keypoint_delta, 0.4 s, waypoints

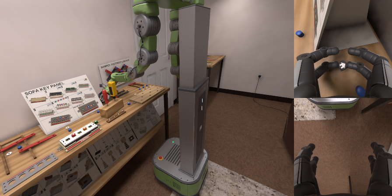R 439 691 1284, 1 100 0, -78 1 62, 126, tips 18 -74 147, 18 74 147, -18 74 147, -18 -74 147. L -455 488 1039, -58 68 -45, -61 0 79, 17, tips 18 17 130, 18 -16 130, -18 -17 131, -18 17 131. Base. Camera 1330, -4 43 90, 100 9 0

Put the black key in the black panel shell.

R500500500500500500500500500i500500500m500500500r500500500 L500500499503500497497500504t500498499i500503498m500504498r500496498 B500500500
